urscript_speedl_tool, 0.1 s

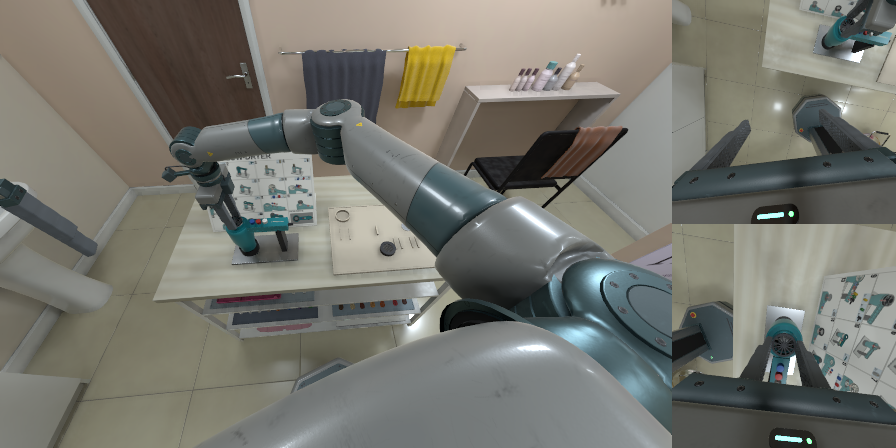R -325 553 449, 0 100 0, -8 0 100, 44. L -463 308 165, 0 100 0, 91 0 41, 128. Base. Head -24 52. Camera 1582, 0 79 62, 100 0 0

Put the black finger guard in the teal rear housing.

speedl(in_tool([0.001, 0.000, 0.012, 0.01, -0.02, 0.00]), a=5) # right
rq_move(188) # right
speedl(in_tool([0.000, 0.000, 0.000, 0.00, 0.00, 0.00]), a=5) # left
rq_move(0) # left
set_base([0.000, 0.000, 0.00])
set_head([0.00, 0.00])
